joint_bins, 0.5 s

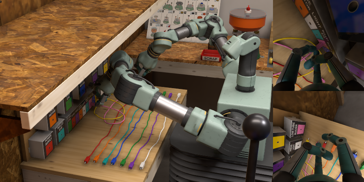R joints 135 54 -122 118 -127 88 52, 534 -323 76, 57 -16 -81, -78 21 -59, 29, tips 0 28 102, 17 10 147, -17 10 147. L joints 110 3 -101 76 -123 85 52, 634 -66 44, 54 -7 -84, 84 2 54, 21, tips 0 -28 102, 8 -11 144, -7 -11 144. Torso joints 46. Base. Camera -33 1433 846, 28 -86 -42, -95 -30 -1

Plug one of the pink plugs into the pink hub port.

128 128 128 128 128 128 128 51 128 128 128 128 128 128 128 128 128 130 130 128 144 124 131 141 5 128 128 126 128 127 128 128 127 128 128 128 128 128
